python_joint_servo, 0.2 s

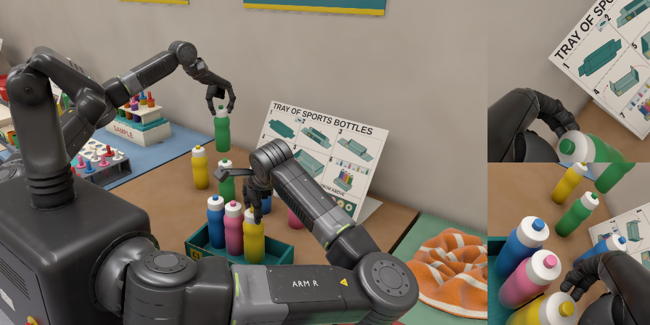R joints 77 45 -59 122 74 -78 22, 427 -87 149, -1 0 -100, 64 77 0, 43, tips 15 16 124, 24 76 125, 6 72 125, -10 42 56, -22 41 51. L joints 108 29 -81 47 91 -72 -6, 692 238 267, 0 -1 -100, -91 41 0, 35, tips 15 -20 124, 25 -69 126, 6 -70 126, -10 -42 56, -22 -42 51. Torso joints 242. Base. Camera -174 -550 699, 68 56 -48, 61 -79 -4
right.servo_j([1.352, 0.778, -1.037, 2.128, 1.300, -1.355, 0.391])
right.gripper.move(0.043)
right.move_thumb(0.015, 0.016, 0.124)
right.move_index(0.024, 0.076, 0.125)
right.move_middle(0.006, 0.072, 0.125)
right.move_ring(-0.010, 0.042, 0.056)
right.move_little(-0.022, 0.041, 0.051)
left.servo_j([1.878, 0.514, -1.406, 0.827, 1.595, -1.257, -0.096])
left.gripper.move(0.035)
left.move_thumb(0.015, -0.020, 0.124)
left.move_index(0.025, -0.069, 0.126)
left.move_middle(0.006, -0.070, 0.126)
left.move_ring(-0.010, -0.042, 0.056)
left.move_little(-0.022, -0.042, 0.051)
torso.move(0.242)
base.move(0.000, 0.000, 0.000)

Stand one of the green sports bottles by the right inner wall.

right.servo_j([1.436, 0.760, -1.000, 2.119, 1.340, -1.442, 0.484])
right.gripper.move(0.067)
right.move_thumb(0.015, 0.003, 0.124)
right.move_index(0.024, 0.090, 0.125)
right.move_middle(0.006, 0.088, 0.125)
right.move_ring(-0.010, 0.040, 0.062)
right.move_little(-0.022, 0.041, 0.055)
left.servo_j([1.948, 0.469, -1.376, 0.813, 1.600, -1.341, -0.085])
left.gripper.move(0.020)
left.move_thumb(0.016, -0.040, 0.120)
left.move_index(0.023, -0.059, 0.124)
left.move_middle(0.006, -0.061, 0.123)
left.move_ring(-0.011, -0.042, 0.056)
